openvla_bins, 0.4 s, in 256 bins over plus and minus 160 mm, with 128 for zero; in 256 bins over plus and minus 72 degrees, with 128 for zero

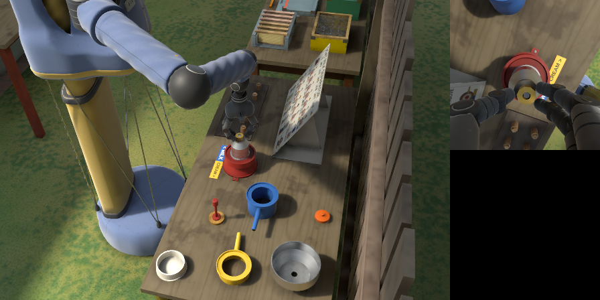R 61 -64 1951, 4 71 71, -100 6 -1, 32, tips 0 -28 177, 15 27 178, -15 27 178. Base. Camera 1507, -4 -71 -71

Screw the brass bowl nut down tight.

127 127 128 125 75 76 54 128 128 128 128 128 128 128 128 128 128 128 128
